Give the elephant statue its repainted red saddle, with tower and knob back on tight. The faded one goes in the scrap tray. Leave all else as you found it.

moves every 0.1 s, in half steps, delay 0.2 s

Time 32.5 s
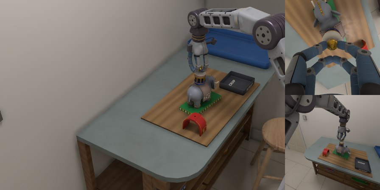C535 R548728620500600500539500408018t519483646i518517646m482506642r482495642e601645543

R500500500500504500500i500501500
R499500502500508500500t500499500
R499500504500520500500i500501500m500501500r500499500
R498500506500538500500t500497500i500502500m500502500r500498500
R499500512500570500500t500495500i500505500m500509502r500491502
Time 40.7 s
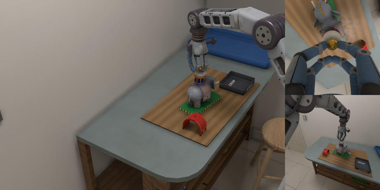C535 R548728620500600500539500408017t519483647i518517647m482504643r482493643e601645543

R500500500500504500500t500499500i500501500m500501500r500499500
R500500500500508500500
R499500502500520500500t500499500
R498500506499538502500i500501500m500501500r500499500
R499500512499570502500t500498500i500503500m500503500r500497500
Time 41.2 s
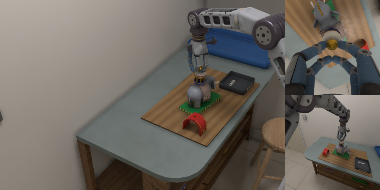C535 R548728620500600500532500405022t519481647i518519647m482506643r482491643e601645543

R501500516500598500500t500495499i500506499m500510501r500491501
R502500517500612500500t500494499m500513502r500489502
R505500516500614500500t500497500i500503500m500512503r500490503
R509500514500614500500t500501500i500500501m500509502r500493502
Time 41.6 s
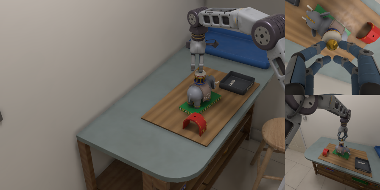C535 R548728623500600500468500405031t519476647i518523646m482514644r482485644e600647545

R513500512500614500500i500499500
R514500511499614502500i500499500m500503501
R515500506499614502500
R516500502500614500500
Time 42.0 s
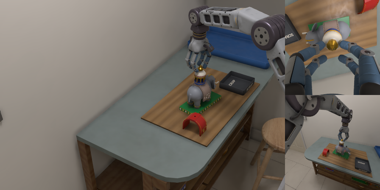C535 R550728626500600500408500461030t519477647i518523647m482522646r482478646e601648547

R518500499500614500500r500499500
R518500496500614500500
R516500492500614500500
R511500488500614500500
